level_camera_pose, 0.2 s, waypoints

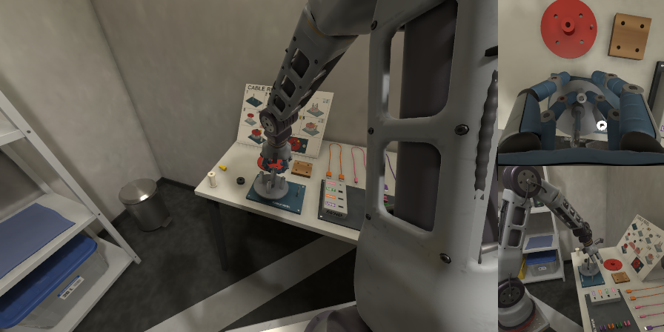R 100 430 533, 9 93 34, 98 -2 -20, 31, tips 18 -23 146, 18 24 146, -18 13 148, -18 -13 148. Base. Head -10 39. Camera 514, 0 63 78, 100 0 0
R525607383509593534598498480031t500500500i500500500m500500500r500500500 B500500500 E500500

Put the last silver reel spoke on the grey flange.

R525607383509593534598498480032m500478490r500525488
